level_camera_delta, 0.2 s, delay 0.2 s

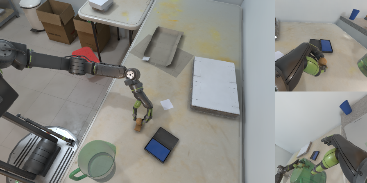R -169 654 -30, 40 12 91, 91 0 -41, 96, tips 15 -12 123, 21 106 124, 4 106 125, -13 107 122, -28 104 102. L 24 797 385, -29 68 -67, -92 0 40, 25, tips 15 -26 124, 21 -67 126, 4 -67 125, -12 -62 122, -28 -64 109. Camera 862, 2 82 57, 100 -2 0

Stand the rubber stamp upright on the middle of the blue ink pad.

R500500500500500500500 L503465496500492500485t501492498i499506499m500503500r500502500l500502500
